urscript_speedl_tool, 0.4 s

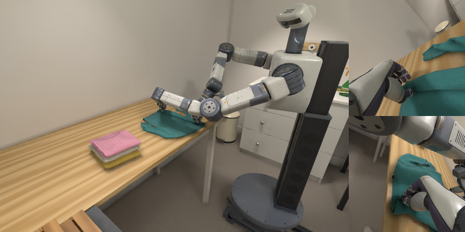R 144 505 1015, 5 100 2, -92 5 -39, 0, tips 14 46 124, 22 53 126, 3 50 126, -12 47 122, -28 49 110. L -70 505 1192, -11 94 34, -19 31 -93, 25, tips 15 -28 124, 21 -68 126, 4 -66 125, -12 -64 121, -28 -68 110. Base. Camera 1315, 0 42 91, 100 -1 0

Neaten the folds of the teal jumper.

speedl(in_tool([0.000, 0.000, 0.000, 0.00, 0.00, 0.00]), a=5) # right
rq_move(254) # right
set_thumb([0.000, 0.000, 0.000]) # right
set_index([0.000, 0.000, 0.000]) # right
set_middle([0.000, 0.000, 0.000]) # right
set_ring([0.000, 0.000, 0.000]) # right
set_little([0.000, 0.000, 0.000]) # right
speedl(in_tool([-0.005, 0.006, -0.018, 0.00, 0.00, 0.00]), a=5) # left
rq_move(188) # left
set_thumb([0.000, 0.000, 0.000]) # left
set_index([0.000, 0.000, 0.000]) # left
set_middle([0.000, 0.000, 0.000]) # left
set_ring([0.000, 0.000, 0.000]) # left
set_little([0.001, -0.002, -0.002]) # left
set_base([0.000, 0.000, 0.000])
